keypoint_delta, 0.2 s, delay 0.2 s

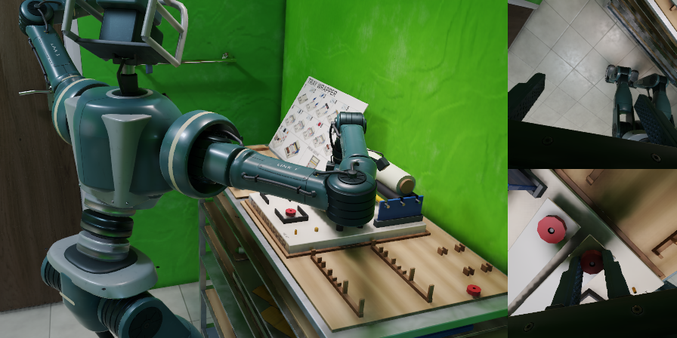R 227 541 1107, 0 100 0, -25 0 -97, 25. L -365 312 1629, 0 100 0, 75 0 -66, 110. Base. Camera 640, 1 37 93, 100 -3 0

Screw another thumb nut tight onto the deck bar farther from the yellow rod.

R501499500510500485491500516 L500500500
